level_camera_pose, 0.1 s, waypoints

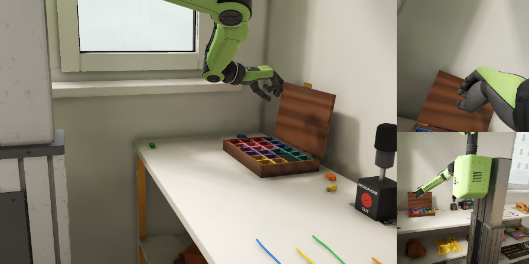R 232 207 1265, 53 79 31, 81 -58 8, 13, tips 15 33 124, 24 61 125, 6 61 125, -10 40 66. Base. Camera 1154, 0 25 97, 100 -2 0
R558552566553579531581442508013t500500500i500500500m500500500r500500500 B500500500

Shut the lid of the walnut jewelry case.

R558552566553579530582443508013t499499500i500499500r500501500 B500500498
